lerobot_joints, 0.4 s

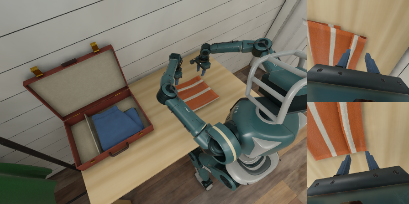R joints 103 22 -113 73 107 -77 -44, 556 -131 97, 1 0 -100, 100 0 1, 44. L joints 106 15 -113 65 -68 80 -45, 569 94 129, 0 0 -100, 100 0 0, 45. Torso joints 331. Base. Camera -37 514 1006, 51 -20 -84, -49 -87 -9
{"right_j1.pos": 103.5, "right_j2.pos": 22.2, "right_j3.pos": -113.2, "right_j4.pos": 73.0, "right_j5.pos": 107.2, "right_j6.pos": -76.9, "right_j7.pos": -43.6, "right_grip.pos": 40, "left_j1.pos": 105.9, "left_j2.pos": 14.7, "left_j3.pos": -113.5, "left_j4.pos": 64.7, "left_j5.pos": -67.7, "left_j6.pos": 79.9, "left_j7.pos": -45.0, "left_grip.pos": 41, "t1.pos": 331.1, "forward.pos": 0.0, "left.pos": 0.0, "turn_left.pos": 0.0}

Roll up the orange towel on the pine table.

{"right_j1.pos": 103.4, "right_j2.pos": 27.0, "right_j3.pos": -113.2, "right_j4.pos": 75.4, "right_j5.pos": 110.8, "right_j6.pos": -72.0, "right_j7.pos": -23.0, "right_grip.pos": 37, "left_j1.pos": 105.9, "left_j2.pos": 14.7, "left_j3.pos": -113.5, "left_j4.pos": 64.8, "left_j5.pos": -67.8, "left_j6.pos": 79.8, "left_j7.pos": -45.0, "left_grip.pos": 41, "t1.pos": 331.4, "forward.pos": -0.1, "left.pos": 0.2, "turn_left.pos": 0.0}
